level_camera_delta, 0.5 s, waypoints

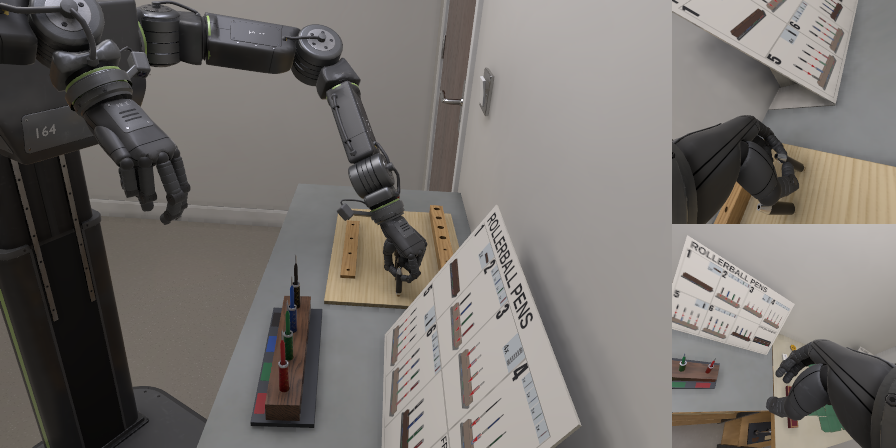R -188 267 543, 0 100 0, 81 0 -58, 26, tips 13 20 105, 20 58 106, 5 59 105, -9 34 55, -18 32 50. L 134 570 870, 0 100 0, -72 0 70, 2, tips 15 -28 90, 15 -48 92, 6 -37 54, -8 -34 49, -18 -33 44. Base. Camera 616, 1 46 89, 100 -2 0

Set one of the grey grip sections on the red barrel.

R500500501500500500499t500500500r500500501l500500500 L470447458499489500498t500495498i501505497m500499499r499499499l500499499 B500500500
